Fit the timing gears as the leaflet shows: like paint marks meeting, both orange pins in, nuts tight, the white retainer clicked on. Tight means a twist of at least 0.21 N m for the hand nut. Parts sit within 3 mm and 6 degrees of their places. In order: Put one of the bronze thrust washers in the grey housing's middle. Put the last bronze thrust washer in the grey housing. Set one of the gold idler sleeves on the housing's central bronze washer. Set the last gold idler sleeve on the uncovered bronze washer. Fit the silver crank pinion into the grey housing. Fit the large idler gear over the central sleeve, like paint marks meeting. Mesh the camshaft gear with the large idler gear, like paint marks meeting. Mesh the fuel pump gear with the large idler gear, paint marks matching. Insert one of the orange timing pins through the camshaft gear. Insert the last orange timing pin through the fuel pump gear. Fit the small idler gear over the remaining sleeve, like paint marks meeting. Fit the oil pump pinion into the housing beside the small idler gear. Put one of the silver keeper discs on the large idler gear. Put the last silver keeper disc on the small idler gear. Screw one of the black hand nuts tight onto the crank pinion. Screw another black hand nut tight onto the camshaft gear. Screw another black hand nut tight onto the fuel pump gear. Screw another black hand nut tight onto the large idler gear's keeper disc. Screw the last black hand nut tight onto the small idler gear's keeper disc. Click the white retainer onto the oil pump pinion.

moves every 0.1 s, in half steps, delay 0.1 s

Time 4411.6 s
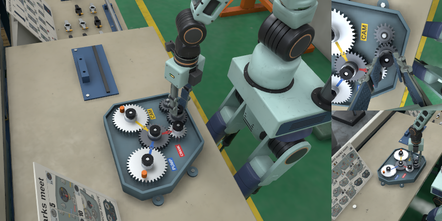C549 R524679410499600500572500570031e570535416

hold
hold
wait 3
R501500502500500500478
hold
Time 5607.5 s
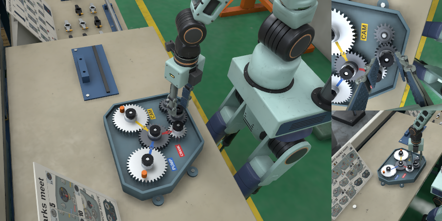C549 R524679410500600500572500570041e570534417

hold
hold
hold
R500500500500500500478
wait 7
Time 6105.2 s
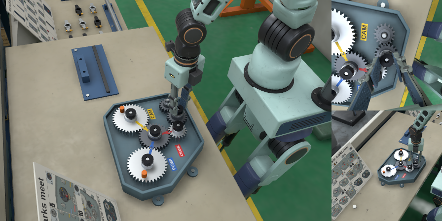C549 R524679410500600500572500570034e570534417

hold
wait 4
R500500500500500500478
hold
hold
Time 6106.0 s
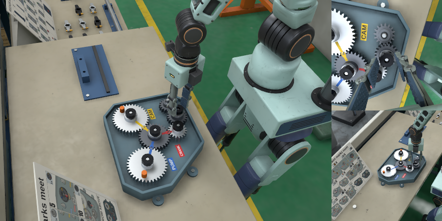C549 R524679410500600500572500570038e570534417

hold
hold
hold
hold
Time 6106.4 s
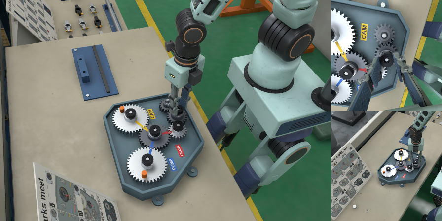C549 R524679410500600500572500570031e570534417

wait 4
R500500500500500500514
R500500500500500500509
hold
hold
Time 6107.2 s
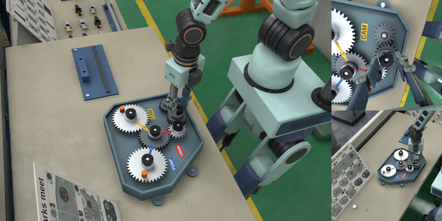C549 R524679410500600500572500570040e570534417

hold
hold
hold
hold
R500500500500500500478
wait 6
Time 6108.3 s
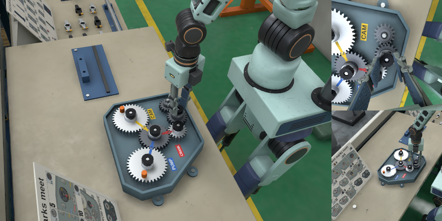C549 R524679410500600500572500570032e570534417

hold
hold
hold
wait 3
R500500500500500500514
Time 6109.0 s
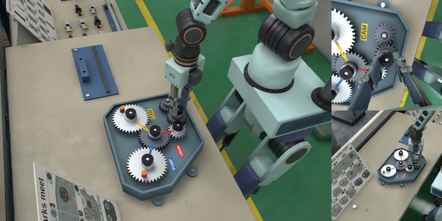C549 R524679410500600500572500570031e570534417

R500500500500500500509
hold
hold
hold
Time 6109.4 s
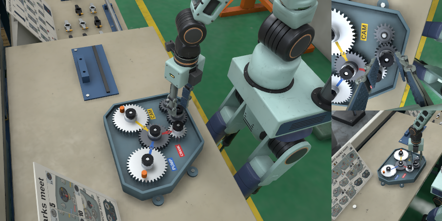C549 R524679410500600500572500570040e570534417

hold
hold
hold
R500500500500500500478
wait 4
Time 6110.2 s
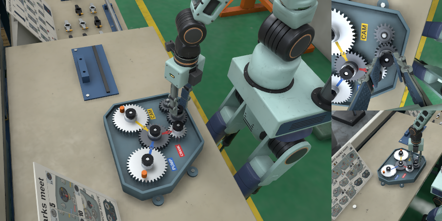C549 R524679410500600500572500570032e570534417

hold
hold
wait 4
R500500500500500500515
R500500500500500500509
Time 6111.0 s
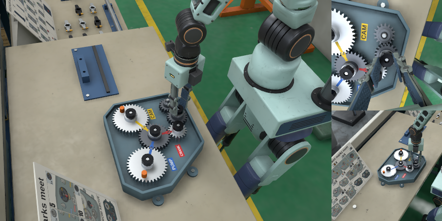C549 R524679410500600500572500570031e570534417

hold
hold
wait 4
R500500500500500500478
hold
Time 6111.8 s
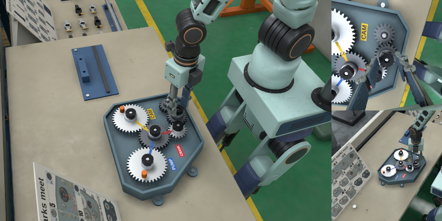C549 R524679410500600500572500570041e570534417

hold
hold
hold
hold
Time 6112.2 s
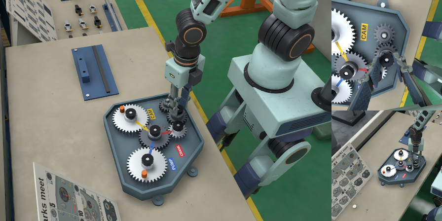C549 R524679410500600500572500570032e570534417

hold
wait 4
R500500500500500500515
R500500500500500500509
hold
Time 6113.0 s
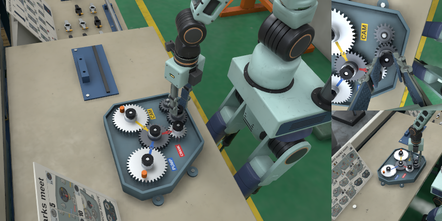C549 R524679410500600500572500570034e570534417

hold
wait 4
R500500500500500500478
hold
hold
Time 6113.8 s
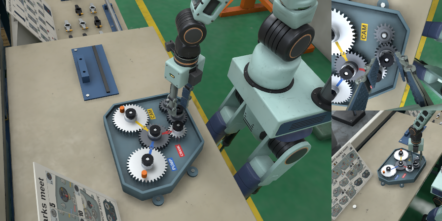C549 R524679410500600500572500570039e570534417

hold
hold
hold
hold
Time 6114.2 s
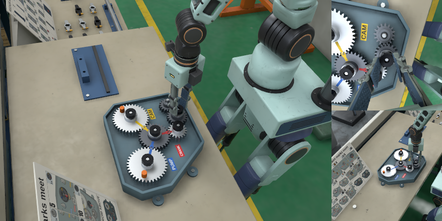C549 R524679410500600500572500570031e570534417

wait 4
R500500500500500500514
R500500500500500500509
hold
hold
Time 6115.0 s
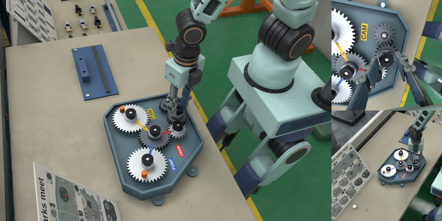C549 R524679410500600500572500570040e570534417

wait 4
R500500500500500500478
hold
hold
hold
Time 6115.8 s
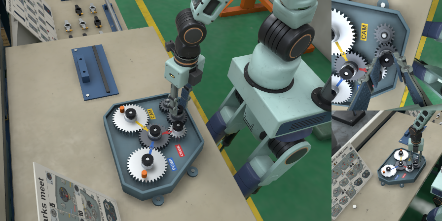C549 R524679410500600500572500570032e570534417

hold
hold
hold
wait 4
R500500500500500500514
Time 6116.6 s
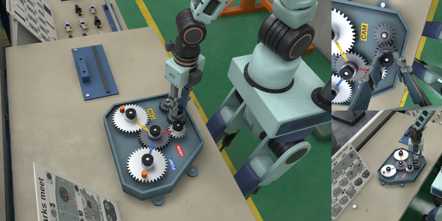C549 R524679410500600500572500570031e570534417

R500500500500500500509
hold
hold
hold
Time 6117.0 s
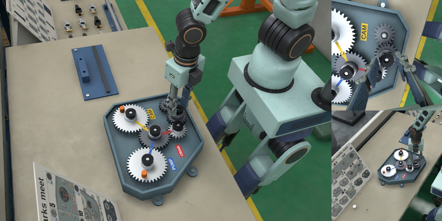C549 R524679410500600500572500570041e570534417

hold
hold
hold
R500500500500500500478
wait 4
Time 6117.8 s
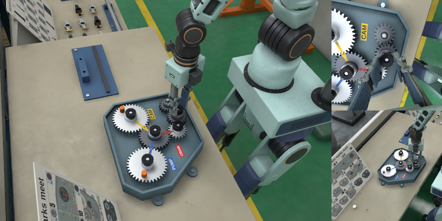C549 R524679410500600500572500570032e570534417

hold
hold
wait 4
R500500500500500500515
R500500500500500500509
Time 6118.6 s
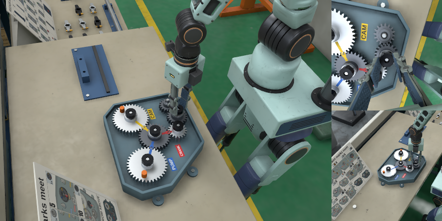C549 R524679410500600500572500570031e570534417

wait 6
R500500500500500500478
hold
hold
hold
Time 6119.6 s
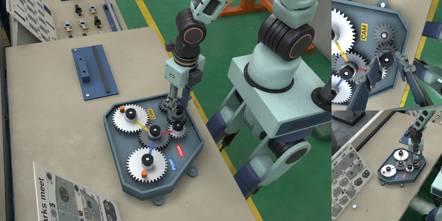C549 R524679410500600500572500570040e570534417

hold
hold
hold
hold
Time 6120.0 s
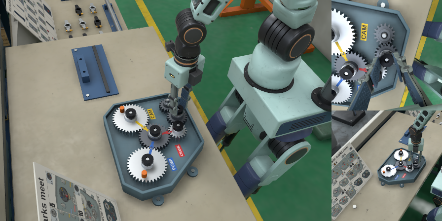C549 R524679410500600500572500570032e570534417

hold
hold
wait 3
R500500500500500500515
R500500500500500500509
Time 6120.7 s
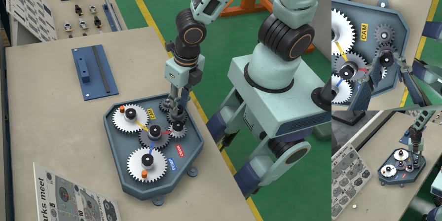C549 R524679410500600500572500570031e570534417

hold
hold
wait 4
R500500500500500500478
hold
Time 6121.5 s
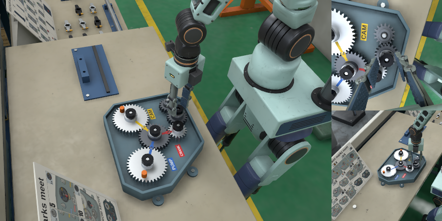C549 R524679410500600500572500570040e570534417

hold
hold
hold
hold
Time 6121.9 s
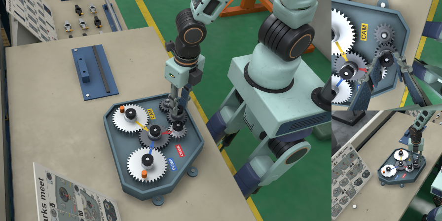C549 R524679410500600500572500570032e570534417

hold
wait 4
R500500500500500500515
R500500500500500500509
hold
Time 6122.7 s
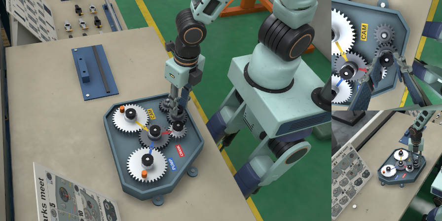C549 R524679410500600500572500570032e570534417

hold
hold
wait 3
R500500500500500500478
hold
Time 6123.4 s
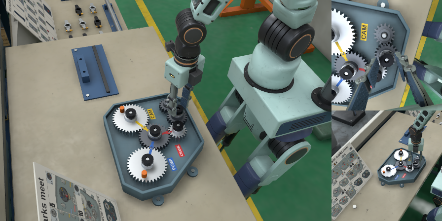C549 R524679410500600500572500570040e570534417

hold
hold
hold
hold
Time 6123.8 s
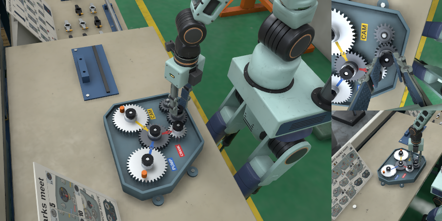C549 R524679410500600500572500570032e570534417

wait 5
R500500500500500500514
R500500500500500500509
hold
hold
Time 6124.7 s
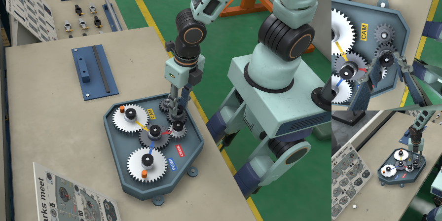C549 R524679410500600500572500570038e570534417

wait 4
R500500500500500500478
hold
hold
hold
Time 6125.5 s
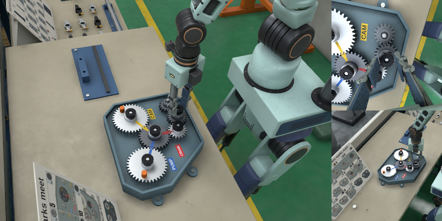C549 R524679410500600500572500570033e570534417

hold
hold
hold
hold
